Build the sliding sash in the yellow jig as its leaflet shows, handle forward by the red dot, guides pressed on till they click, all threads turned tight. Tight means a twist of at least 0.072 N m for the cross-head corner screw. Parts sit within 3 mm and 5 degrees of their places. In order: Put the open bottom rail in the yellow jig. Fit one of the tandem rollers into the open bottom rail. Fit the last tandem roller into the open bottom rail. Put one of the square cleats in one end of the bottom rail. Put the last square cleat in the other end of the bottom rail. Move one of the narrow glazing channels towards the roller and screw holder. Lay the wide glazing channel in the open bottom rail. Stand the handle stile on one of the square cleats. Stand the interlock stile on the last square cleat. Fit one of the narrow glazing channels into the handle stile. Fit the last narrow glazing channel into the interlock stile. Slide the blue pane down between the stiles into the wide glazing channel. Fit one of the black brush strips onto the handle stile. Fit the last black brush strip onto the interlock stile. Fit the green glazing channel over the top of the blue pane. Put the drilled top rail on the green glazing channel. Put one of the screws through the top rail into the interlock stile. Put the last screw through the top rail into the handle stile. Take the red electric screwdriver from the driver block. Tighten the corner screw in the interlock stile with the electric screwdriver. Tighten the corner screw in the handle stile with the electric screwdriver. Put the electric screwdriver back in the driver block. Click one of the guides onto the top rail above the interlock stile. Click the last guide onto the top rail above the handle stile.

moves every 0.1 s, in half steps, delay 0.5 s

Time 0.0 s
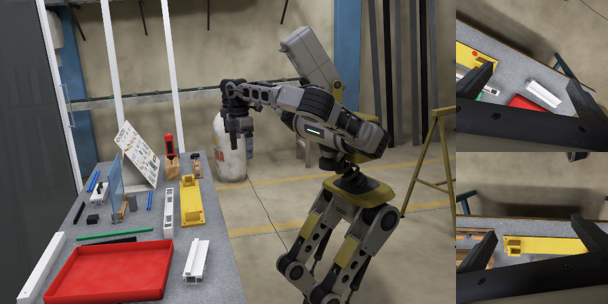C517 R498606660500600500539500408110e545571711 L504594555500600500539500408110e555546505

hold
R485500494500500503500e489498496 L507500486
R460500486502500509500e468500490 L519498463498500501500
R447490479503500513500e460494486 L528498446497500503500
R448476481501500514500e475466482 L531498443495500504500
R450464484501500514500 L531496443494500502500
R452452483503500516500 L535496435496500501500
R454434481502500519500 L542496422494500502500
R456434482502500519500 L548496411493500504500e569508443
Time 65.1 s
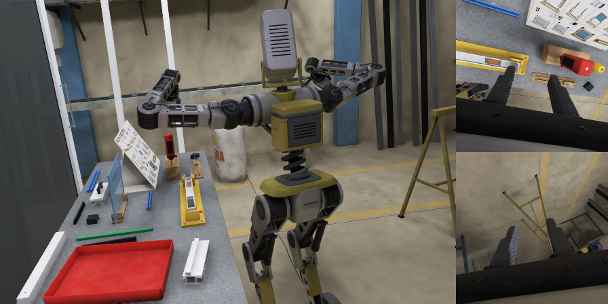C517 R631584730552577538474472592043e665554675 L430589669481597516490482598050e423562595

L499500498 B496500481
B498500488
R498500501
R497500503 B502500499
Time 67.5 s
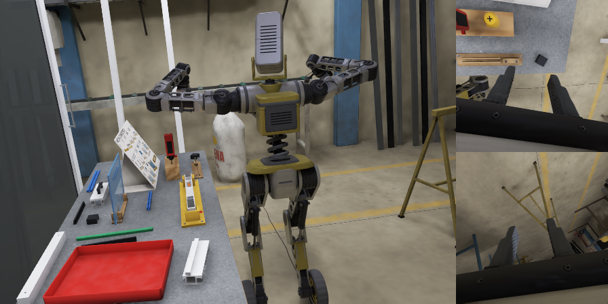C517 R641584781557577529489472595043e666554722 L432589753483597519506482598050e413562682

B574500499
B574500500
L499500498 B573500500
B572500500
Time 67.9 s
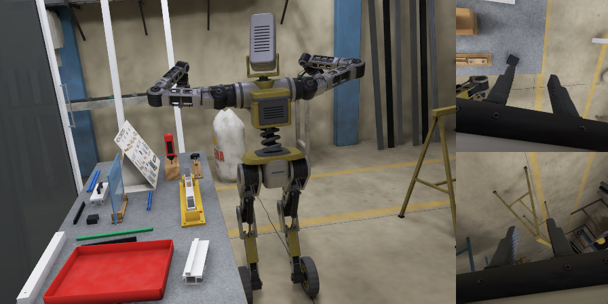C517 R636584813557577529489472595043e661554754 L428589785483597519506482598050e409562713

B571500500
B569500500
B566500500
B563500500
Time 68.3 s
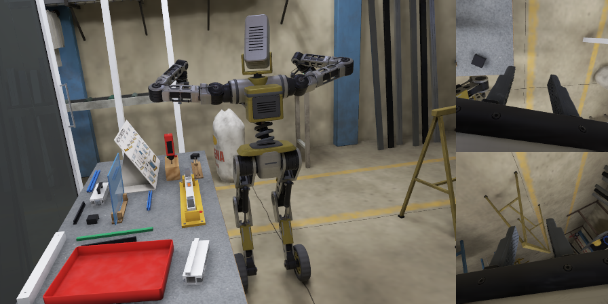C517 R632584845557577529489472596043e657554785 L424589817484597519506482598050e405562745

B560500499
B557500499
B553500500
B549500500
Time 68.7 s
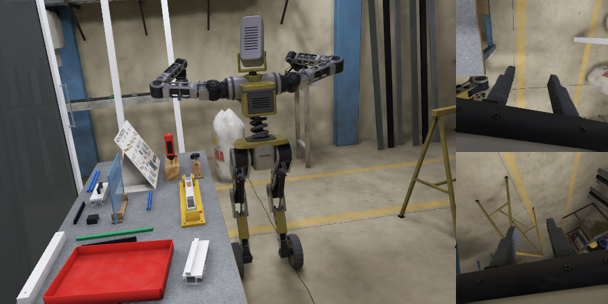C517 R628584875557577528489472596043e653554815 L420589847484597519506482598050e401562775

B545500500
B541500500
B536500500
B531500500
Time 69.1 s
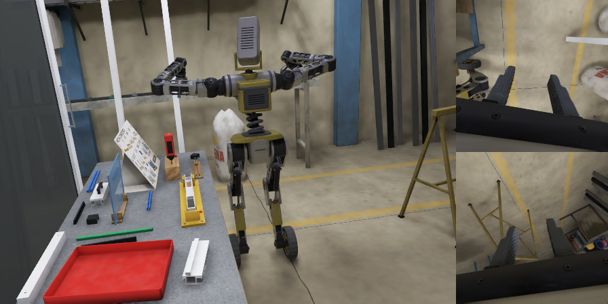C517 R625584900557577528490473596043e650554840 L416589872484597519506482598050e398562800

B525500500
B520500500
B515500500
B509500500
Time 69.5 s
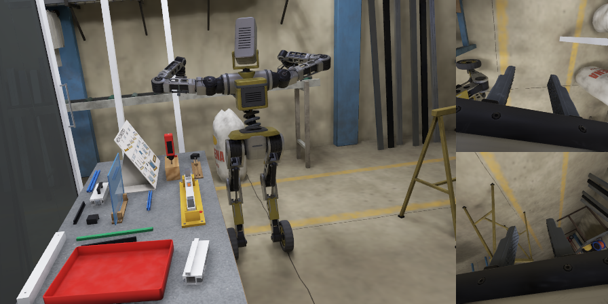C517 R623584918557577528490473596043e648554858 L414589890484597519506482598050e395562818

B504500500
B502500503
B504500509
B508500516
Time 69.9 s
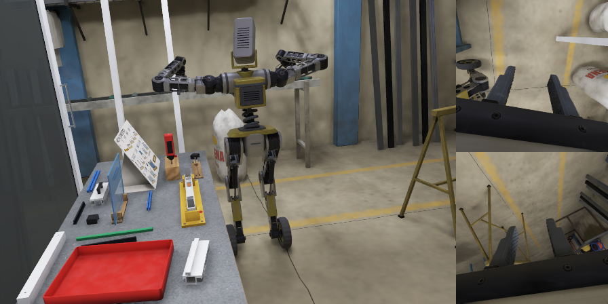C517 R622584927557577528490472596043e646554867 L413589899484597519506482598050e394562827

B512500522
B516501529
R498500501 B519501536
B522501542
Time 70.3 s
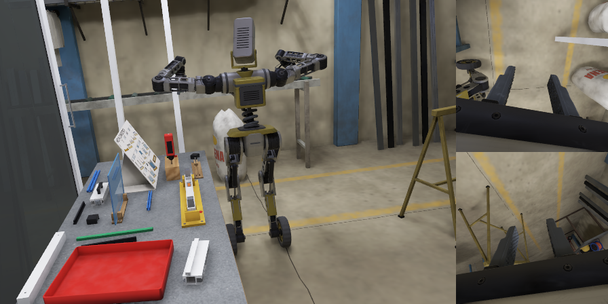C517 R620584929557577529488472595043e646554870 L412589899483597519505482598050e394562827

L499500498 B524501548
B527501554
B530501559
R498500501 B532502563
